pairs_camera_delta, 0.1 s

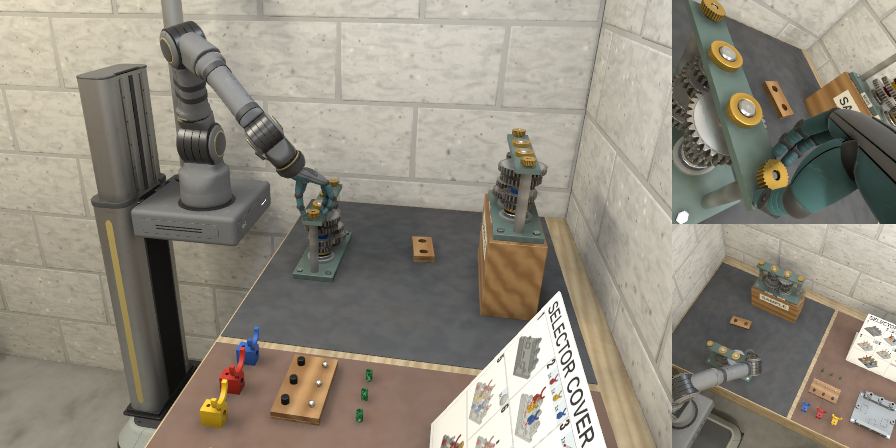R -49 -30 1256, 0 91 41, 93 -15 33, 33, tips 13 16 105, 20 62 105, 6 63 106. Base. Camera 1478, 0 -91 -41

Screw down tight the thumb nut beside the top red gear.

position x=-1 y=+1 z=-1 rotation rx=+0.0 ry=-31.1 rz=-14.1 thumb thumb_x=+0 thumb_y=+0 thumb_z=+0 index index_x=+0 index_y=+0 index_z=+0 middle middle_x=+0 middle_y=+0 middle_z=+0 | base forward=+0 left=+0 turn_left=+0.0
